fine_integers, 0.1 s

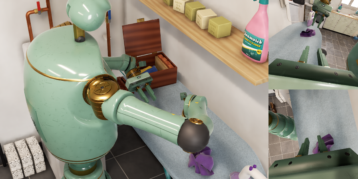R 368 -208 1008, 8 42 -90, 99 6 12, 29. L 333 17 1020, 14 -91 -40, -99 -15 0, 28. Base. Camera -268 -1173 2016, 33 75 -58, 91 -41 -1
36838,-20826,100809,-19289,-21069,-5534,2882,33267,1697,102045,16386,-14048,10706,2802,0,0,0

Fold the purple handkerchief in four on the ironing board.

37396,-20705,100484,-18533,-21956,-5122,2875,33285,1720,102037,16387,-14051,10699,2802,-2,-1,0
